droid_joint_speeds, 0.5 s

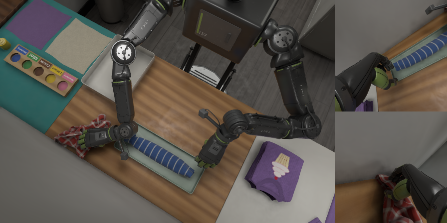R joints 80 10 -115 49 -150 77 -64, 709 -240 845, 35 -36 -86, 56 -66 50, 33, tips 15 23 124, 21 70 125, 4 71 125, -12 71 121, -28 72 110. L joints 61 49 -56 118 48 -86 60, 500 186 951, 1 -7 -100, -100 -2 -1, 32, tips 15 -23 124, 21 -70 125, 4 -71 125, -13 -71 122, -28 -73 109. Torso joints 394. Base. Camera 658 97 1820, -26 -12 -96, -51 86 3

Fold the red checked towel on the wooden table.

[-0.02, -0.01, 0.00, -0.04, 0.00, -0.02, 0.00, 0.66, 0.000, 0.000, 0.000, 0.000, 0.000, 0.000, 0.000, 0.000, 0.000, 0.000, 0.000, 0.000, 0.000, 0.000, 0.000, 0.00, 0.00, 0.00, 0.00, 0.00, 0.00, 0.00, 0.67, 0.000, 0.000, 0.000, 0.000, 0.000, 0.000, 0.000, 0.000, 0.000, 0.000, 0.000, 0.000, 0.000, 0.000, 0.000, 0.000, 0.000, 0.000, 0.000]
